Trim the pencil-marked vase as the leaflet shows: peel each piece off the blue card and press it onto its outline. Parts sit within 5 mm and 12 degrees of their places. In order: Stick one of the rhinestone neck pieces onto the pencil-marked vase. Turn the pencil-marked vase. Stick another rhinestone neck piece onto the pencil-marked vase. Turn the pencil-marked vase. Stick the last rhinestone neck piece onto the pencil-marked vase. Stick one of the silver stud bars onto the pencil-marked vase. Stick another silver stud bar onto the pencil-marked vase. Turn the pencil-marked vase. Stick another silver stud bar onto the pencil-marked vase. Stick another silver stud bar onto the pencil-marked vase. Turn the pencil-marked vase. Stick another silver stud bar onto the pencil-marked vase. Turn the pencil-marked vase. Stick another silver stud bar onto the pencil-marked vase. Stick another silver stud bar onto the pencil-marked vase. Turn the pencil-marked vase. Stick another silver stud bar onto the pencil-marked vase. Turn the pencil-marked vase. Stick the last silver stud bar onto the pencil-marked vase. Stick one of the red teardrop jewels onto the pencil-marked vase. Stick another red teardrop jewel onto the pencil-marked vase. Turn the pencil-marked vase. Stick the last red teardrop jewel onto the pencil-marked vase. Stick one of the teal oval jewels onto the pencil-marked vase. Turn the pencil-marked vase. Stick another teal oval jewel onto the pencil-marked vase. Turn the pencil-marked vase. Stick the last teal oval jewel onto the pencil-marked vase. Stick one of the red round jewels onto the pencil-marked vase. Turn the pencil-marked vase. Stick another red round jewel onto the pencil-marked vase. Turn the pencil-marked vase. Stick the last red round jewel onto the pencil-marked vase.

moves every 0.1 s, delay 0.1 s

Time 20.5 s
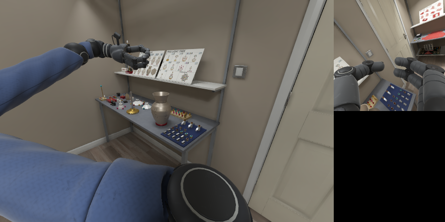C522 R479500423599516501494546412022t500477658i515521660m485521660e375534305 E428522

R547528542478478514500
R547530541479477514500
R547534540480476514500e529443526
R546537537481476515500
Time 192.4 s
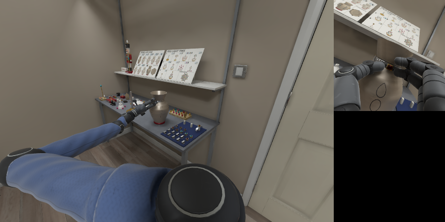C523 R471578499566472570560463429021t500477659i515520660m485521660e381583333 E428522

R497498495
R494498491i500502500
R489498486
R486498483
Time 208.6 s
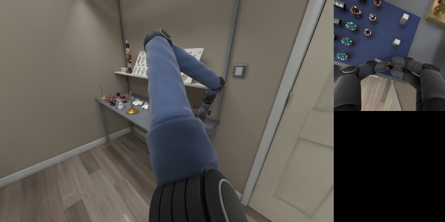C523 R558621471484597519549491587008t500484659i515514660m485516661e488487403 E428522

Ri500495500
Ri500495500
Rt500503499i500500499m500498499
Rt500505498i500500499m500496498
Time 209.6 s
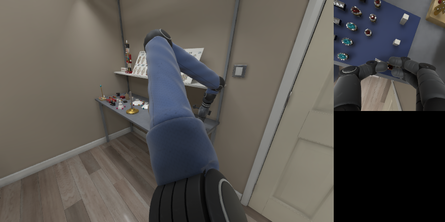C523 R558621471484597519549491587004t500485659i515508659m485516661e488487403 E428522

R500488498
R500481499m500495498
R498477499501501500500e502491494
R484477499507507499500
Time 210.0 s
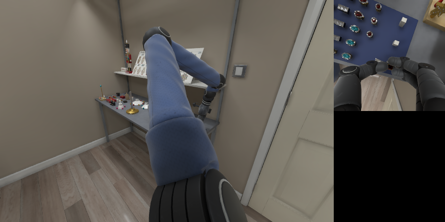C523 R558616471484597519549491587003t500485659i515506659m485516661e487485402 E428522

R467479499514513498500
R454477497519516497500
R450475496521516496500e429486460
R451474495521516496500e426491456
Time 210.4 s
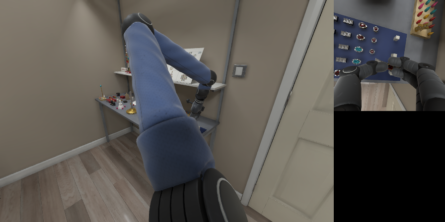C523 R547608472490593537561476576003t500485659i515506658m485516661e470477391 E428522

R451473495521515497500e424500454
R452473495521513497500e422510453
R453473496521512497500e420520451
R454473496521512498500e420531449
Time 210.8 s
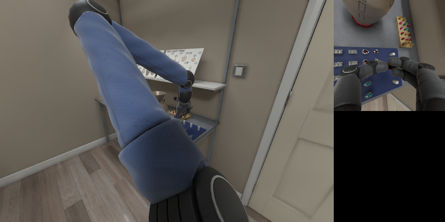C523 R525596471507575566574452547003t500485659i515506658m485516661e439475371 E428522

R454473497520511498500e419543446
R456474497520510498500e420556445
R457476498521510499500e424567445
R458478500521509499500e430577445
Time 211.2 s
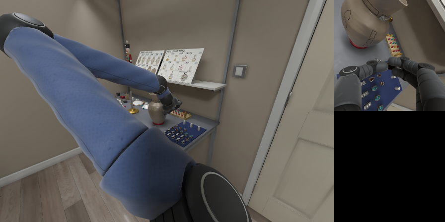C523 R507584471520553582578440520003t500486659i515506658m485516661e407489348 E428522

R459479501521509499500e439585447
R460481504522508500500e450582451
R461482506523508501500e461582457
R462487511525508502500e471581468
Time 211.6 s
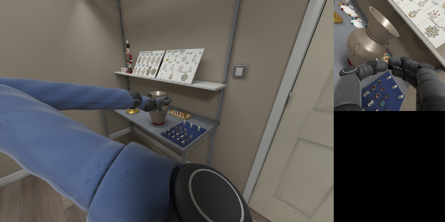C522 R490576473530527591579439493003t500486659i515506658m485516661e384518326 E428522

R462492515526508503500e478584477
R465499521527508505500t500503499i500499500m500494497e486587491
R469507527528508507500e494588505
R478514529526506507500
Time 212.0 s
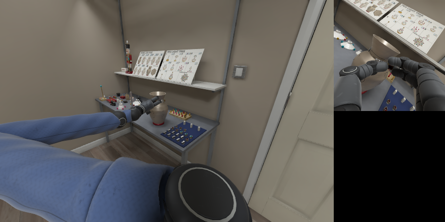C522 R475574480539497592580451464003t500485659i515505658m485516661e375549315 E428522

R487518526521504507500
R495512517513503505500e507550516
R499503507e504529507
R500498501502500500500e503514505
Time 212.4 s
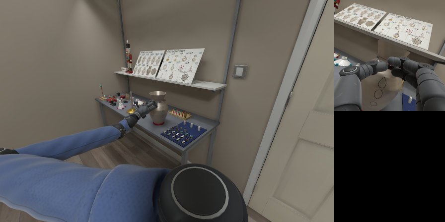C523 R470579488545480587581468451003t500485659i515505658m485516661e376573320 E428522

Re501504503
hold
hold
hold
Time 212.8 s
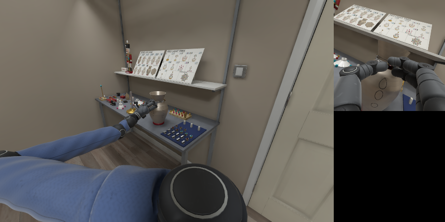C523 R469578489545479587581469450003t500485659i515505658m485516661e376576321 E428522

R501497500
hold
R501498499
hold
hold
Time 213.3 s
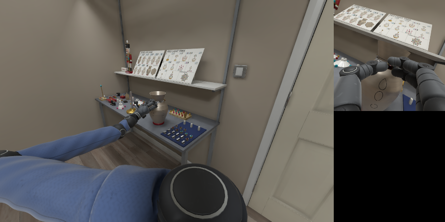C523 R469578489545478587581469450003t500485659i515505658m485516661e376576321 E428522

R505499505501501499500
R508499510502501499500
R509500512502501499500e506508518
R507499509
R505498505
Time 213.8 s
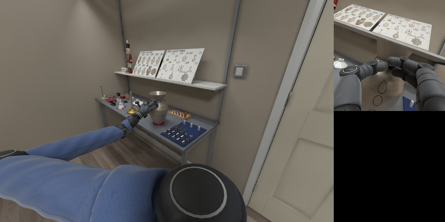C523 R472579493546476586580469448003t500485659i515505658m485516661e377578325 E428522

R503498503
hold
R502499502
hold
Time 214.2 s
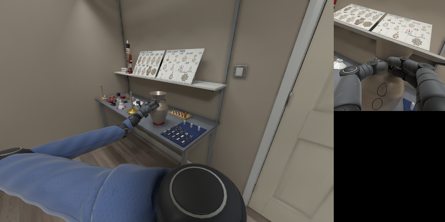C522 R473579495546476585580469448003t500485659i515505658m485516661e378578328 E428522

hold
hold
R501498499
hold
hold
R501498499
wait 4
Rt500504498
Rt500502499m500497499
Rt500499500m500501500
Rt500498500i500502500m500502500
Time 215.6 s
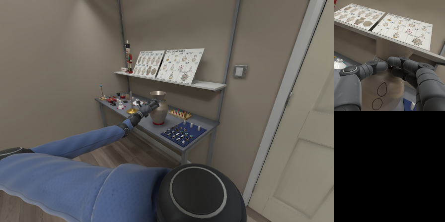C523 R473579495546476585580469448003t500485659i515505658m485516661e378578328 E428522

Rt500497500i500504500m500503500
Rt500496500i500505500m500504500
Rt500492500i500513501m500507500
Rt500492500i500512501m500504499
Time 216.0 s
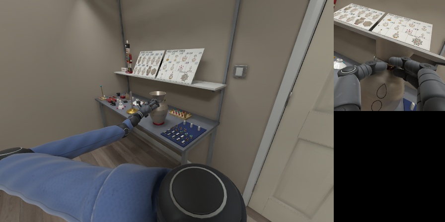C523 R473579495546476585580469448010t500482659i515509658m485520661e378578328 E428522

Rm500500499
Rt500499500i500504501
Rt500502500i500502501
hold
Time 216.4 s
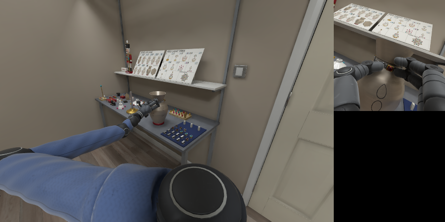C523 R473579495546476585580469448022t500476659i515520660m485521660e378578328 E428522

hold
R501497500500501497500
R502495503499503493500
R501495504499504493500
R500496504501504496500
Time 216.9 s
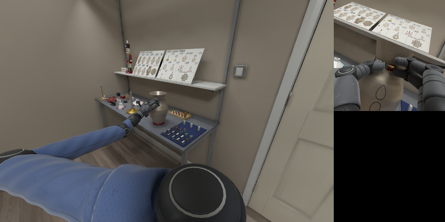C523 R473578496547474584576464447020t500478658i515521660m485521660e379580328 E428522

R501497501501501499500
R504497498499496501500
R503497498499497501500
R499497500501502499500m500500501
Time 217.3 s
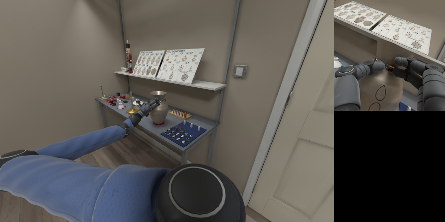C523 R474577496546474585576463447020t500478658i515521660m485521660e379582329 E428522

R499498501501503499500t500499501
R502498499499497501500
Re500496502
R501498498500500500500
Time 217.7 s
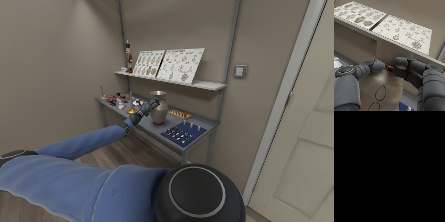C523 R474577496546474585577463448021t500477659i515521660m485521660e379582329 E428522

R499499499
R499500498
R500500496
R500501496
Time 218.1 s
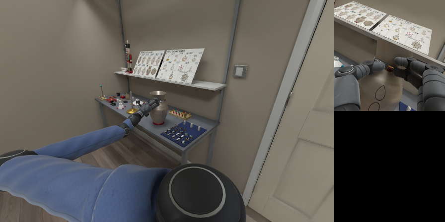C523 R473577496546474585576462447021t500477659i515521660m485521660e379581329 E428522

R500501497
Rm500500499
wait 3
Rt500500499m500500501
hold
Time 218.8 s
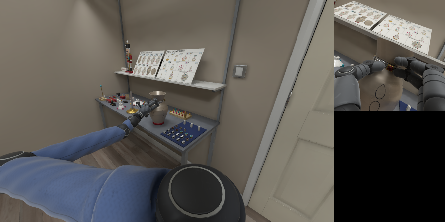C523 R473578495546474585576462447021t500477659i515521660m485521659e379582328 E428522

R501497498
hold
hold
Rt500500501
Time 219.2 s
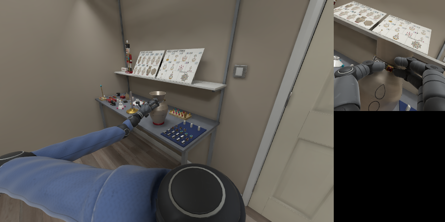C523 R473578495546474585576462447021t500477658i515521660m485521660e379582328 E428522

hold
R501499498501501500500
R502499497502501500500
R502498499
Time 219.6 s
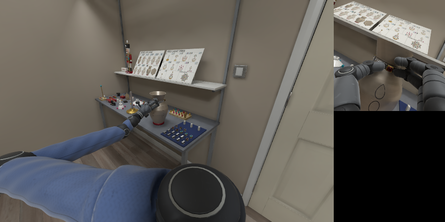C523 R473578495547473584576463446021t500477659i515521660m485521660e379582328 E428522

R500496501
R499496503501501499500
R499497503502503499500
R501498501501501500500
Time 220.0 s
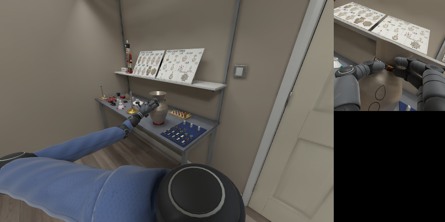C523 R473578496547472583575463445020t500478659i515521660m485521660e379584328 E428522

R503497499499496501500t500499500e500497502
R503497498499497500500
R500497500501502499500
hold
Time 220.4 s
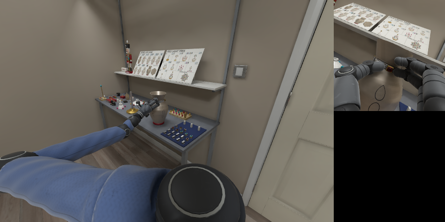C523 R473578496546472584576463446021t500477659i515521660m485521660e379583329 E428522

R501498499499498501500
R503498497499496501500
R502497498500499500500
R500499499501502500500m500501500
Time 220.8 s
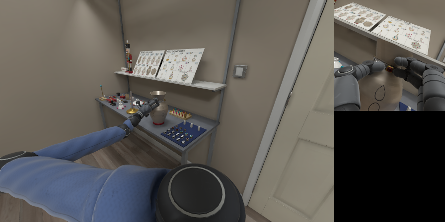C523 R473577496546472584576463447021t500477658i515521660m485521660e379583329 E428522

R499499498
R499500497t500500501
R499501496
hold
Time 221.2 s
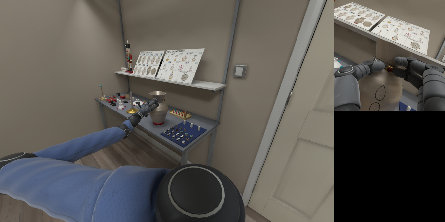C523 R473578495547472583575463445021t500477658i515521660m485522660e379584328 E428522

Rm500499500
R501498498
hold
hold
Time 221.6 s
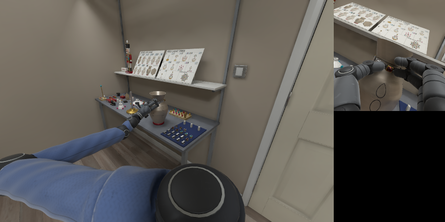C523 R472579495547472583575463445021t500477659i515521660m485521660e379584327 E428522

hold
R502498500
R503497500
R502496501e501497505
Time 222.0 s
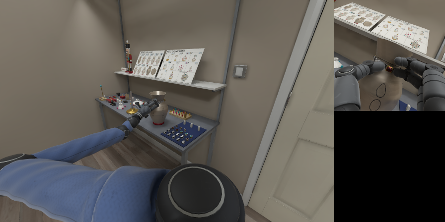C523 R472579495547472583575463445021t500477659i515521660m485521660e379584327 E428522

R500495503
R499496503500501499500
R499497502501502499500
R502497500500499500500
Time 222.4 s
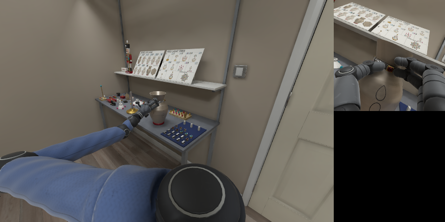C523 R472578496548472583575463445020t500478659i515521660m485521660e379583329 E428522

R504497498498496501500
R502497499499499500500
R498497501502503500500m500501500
R500499500501501500500
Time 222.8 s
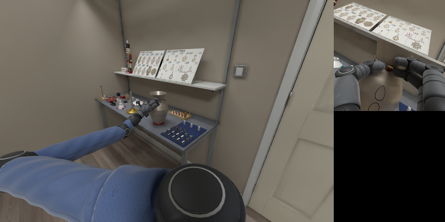C523 R473577496546472584575462446020t500478659i515521660m485521660e379583329 E428522

R503498498499496501500
R503497497499497500500
R500498499500501500500
R499500499
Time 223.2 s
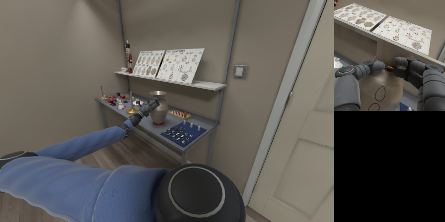C523 R473577496545473585576463447021t500478659i515521660m485521660e379583329 E428522

R499500497501501500500t500499500
R499501496m500499500
R499501496
hold
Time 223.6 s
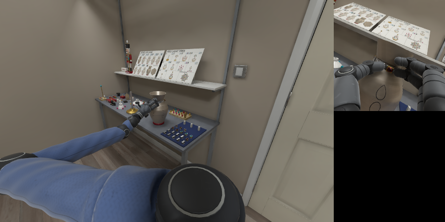C523 R472578495547472584575463445021t500477659i515521660m485521660e379584328 E428522

Rt500501500
hold
hold
R502498499
R504497499
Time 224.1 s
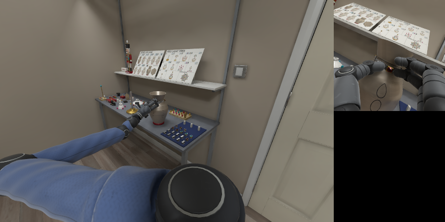C523 R472579495547472584575463445020t500478659i515521660m485521660e379584327 E428522

R503496501
R501496502e501495506
R499497503500502500500e501497505
R499497502501503500500t500499500e502502505
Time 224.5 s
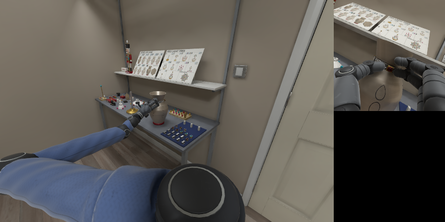C523 R473578496547472584575463445020t500478658i515521660m485521660e379583328 E428522

R501497500500499500500e501501503
R504497498499495501500e501499503
R503497499500499500500m500500501e501503502
R499498501501503499500m500501501
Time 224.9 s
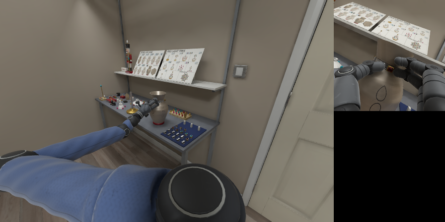C523 R473578496546472584576463446021t500477658i515521660m485520659e379582329 E428522

R499498500500501500500
R502498498499496501500
R503497497499497501500
R501498499500501500500
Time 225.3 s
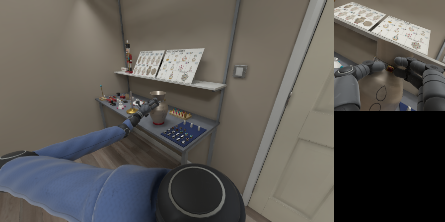C523 R473578496546473584576463446021t500477658i515521660m485521660e379582329 E428522

R499499499
R499500497
R499501496
R499501496
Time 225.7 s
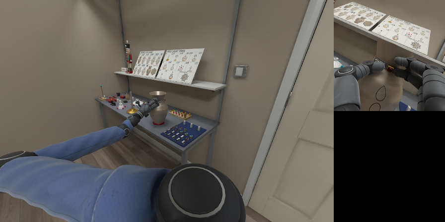C523 R472578496547473584575463446021t500477658i515521660m485522660e379583328 E428522

hold
hold
hold
R503497499501500500500
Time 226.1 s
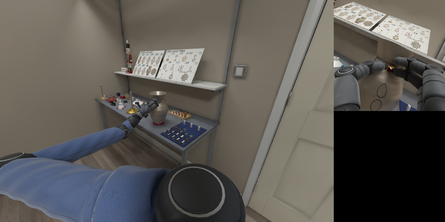C523 R472579495547473584575463446021t500477658i515521660m485521660e379583327 E428522

R504497499
R503496500501500499500
R501495502
R500496503501502500500
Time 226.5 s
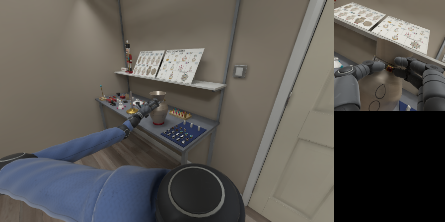C523 R473578495547472584575463445021t500477658i515521660m485521660e379584328 E428522

R499497502501503500500
R501498500500499500500
R504497498499495501500m500499500e500497502
R503497499500498500500
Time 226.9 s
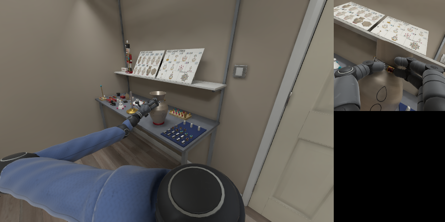C523 R472577496548471583574463444021t500477658i515521660m485522660e380584329 E428522

R499498500501503499500
R499499500500501500500
R502498498499497501500t500500501
R503497498
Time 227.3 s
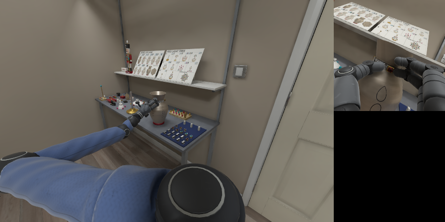C523 R473578496547471583575463445021t500477658i515521660m485521660e379584329 E428522

R500498499501501500500
R499499498
R499499497
R499500496
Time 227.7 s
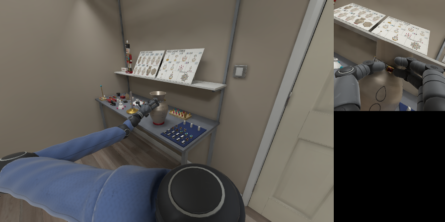C523 R473578496547471584575463445020t500478659i515521660m485521660e379584329 E428522

R499501496
hold
hold
hold
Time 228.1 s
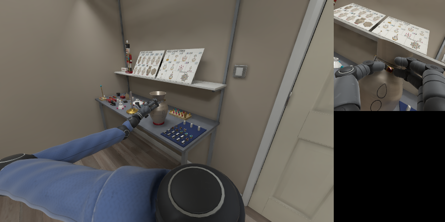C523 R472578495547471584575463445020t500478659i515521660m485521660e379584327 E428522

R503498499499499500500
R504497499
R504496501
R501496503
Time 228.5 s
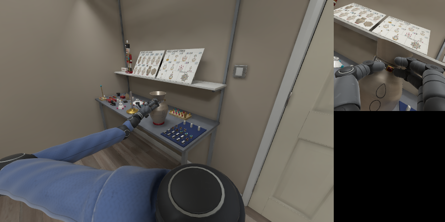C523 R473578495546472584576463446020t500478659i515521660m485521660e379584328 E428522

R500497503501501500500
R499497502501502500500
R502497500500499500500e501498504
R504497498498496501500t500499500
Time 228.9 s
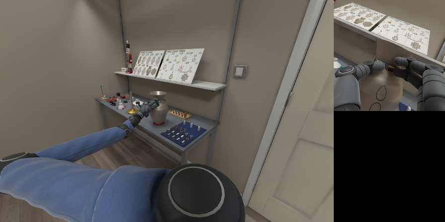C523 R473578496547471583575463445020t500478659i515521660m485521660e379584329 E428522

R503497499500499500500
R499498500502503499500m500501500
R499499500500501500500
R502498498498496501500
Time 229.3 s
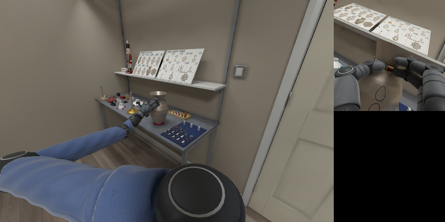C523 R473578496547471584575463445021t500477658i515521660m485521660e379584329 E428522

R503497498499497501500
R501498499501501500500
R499499498
R499499497t500500501
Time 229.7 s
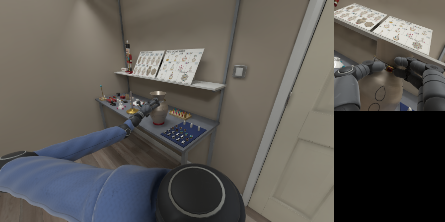C523 R473578496545473585577463447021t500477658i515521660m485521660e379583329 E428522

R499500496
R500501496
hold
Rt500500499
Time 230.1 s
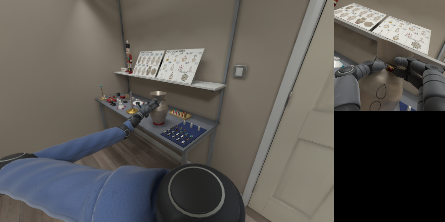C523 R472579495546472585576463447021t500477659i515521660m485522660e379584328 E428522

hold
R500498499
hold
hold
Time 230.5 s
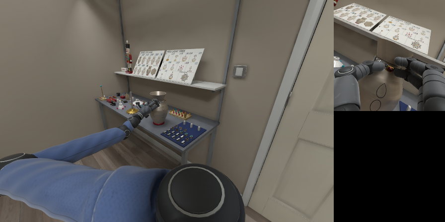C523 R473579495546472585576463447021t500477658i515521660m485522660e379584328 E428522

hold
R503497498
R504497498
R503496500
